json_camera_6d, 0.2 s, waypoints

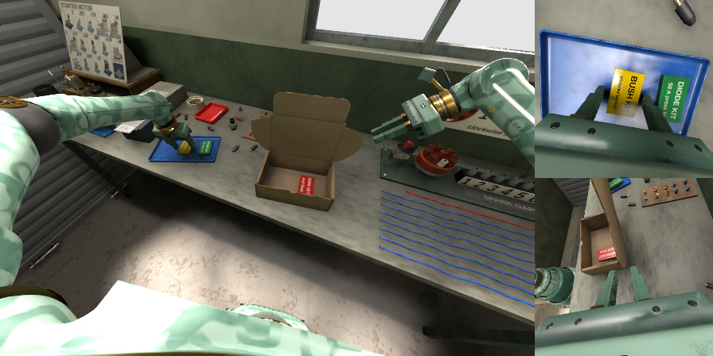R 307 -119 496, -69 33 64, 25 -72 64, 23. L -334 -127 722, 3 42 91, 100 6 -6, 64. Base. Camera 509, 0 -62 -78
{"right": {"position": [0.307, -0.119, 0.496], "rotation": [-0.678, -0.604, -0.418, 0.248, -0.724, 0.644], "gripper": 0.023}, "left": {"position": [-0.334, -0.127, 0.722], "rotation": [0.080, -0.906, 0.416, 0.996, 0.061, -0.061], "gripper": 0.064}, "base": [0.000, 0.000, 0.000]}

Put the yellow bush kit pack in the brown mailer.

{"right": {"position": [0.307, -0.119, 0.495], "rotation": [-0.678, -0.604, -0.418, 0.248, -0.724, 0.644], "gripper": 0.023}, "left": {"position": [-0.335, -0.125, 0.724], "rotation": [0.080, -0.906, 0.415, 0.996, 0.060, -0.060], "gripper": 0.061}, "base": [0.000, 0.000, 0.000]}
